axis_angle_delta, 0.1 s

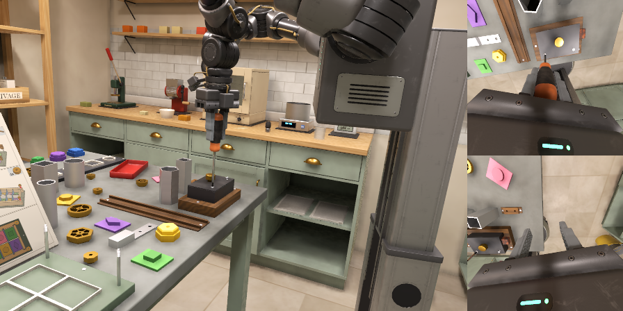R 470 -330 182, 0 0 -100, 0 -100 0, 56. L 376 -15 214, 0 0 -100, -59 -81 0, 29. Base. Camera 161 867 388, 18 -95 -24, -98 -20 7

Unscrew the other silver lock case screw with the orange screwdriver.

right position: 0.0 0.0 0.0
left position: 0.0 -0.1 -0.2; rotation: 0.00 0.00 1.00 30.5; gripper: 0.0
base: 0.0 0.0 0.0
